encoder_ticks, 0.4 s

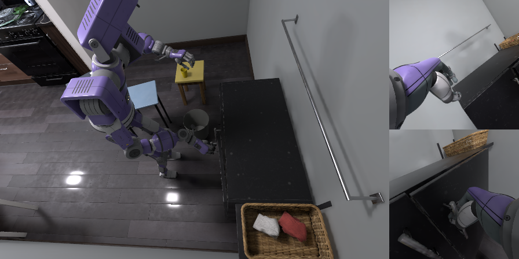R joints 20 12 -33 79 126 45 -32, 491 -131 699, 68 35 -64, 45 -89 0, 0, tips 14 40 123, 21 45 124, 5 46 123, -12 53 121. L joints -44 53 35 139 31 -6 24, 358 282 989, 57 -22 -79, -74 26 -62, 28, tips 15 -25 124, 21 -68 125, 4 -68 125, -13 -69 122. Torso joints 470. Base. Camera 544 -645 1750, -15 52 -84, 99 4 -15
2279,2182,1673,2948,3481,2563,1686,0,14,40,123,21,45,124,5,46,123,-12,53,121,1551,2655,2447,3628,2404,1983,2324,28,15,-25,124,21,-68,125,4,-68,125,-13,-69,122,470,0,0,2048

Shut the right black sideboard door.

2301,2172,1677,2921,3485,2559,1685,0,19,69,108,18,27,114,5,41,120,-12,50,120,1551,2653,2447,3630,2403,1982,2324,28,15,-25,124,21,-68,125,4,-68,125,-13,-69,122,470,0,0,2048
